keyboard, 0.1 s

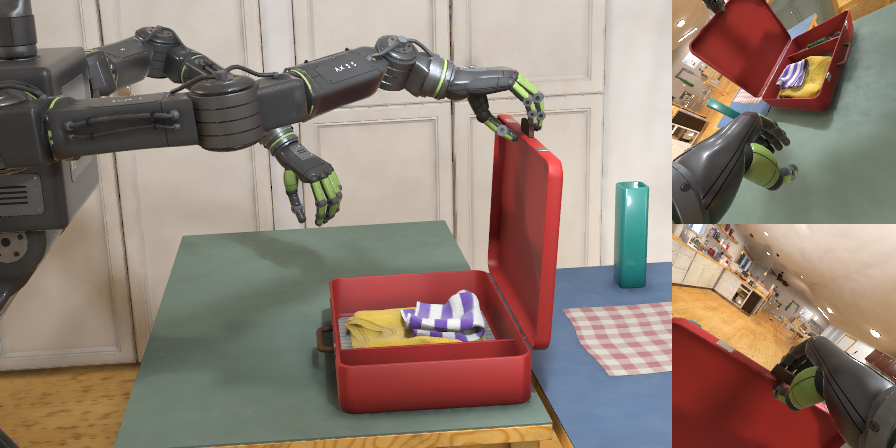R 263 314 1569, 53 85 3, 85 -53 2, 20, tips 15 31 124, 21 66 125, 4 66 125, -13 68 122, -28 64 110. L -72 527 1890, 8 100 0, -77 6 63, 30, tips 15 -24 124, 21 -69 125, 4 -70 125, -12 -70 122, -28 -72 109. Base. Camera 672, -1 28 96, 100 5 0

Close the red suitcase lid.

R> a5 x2
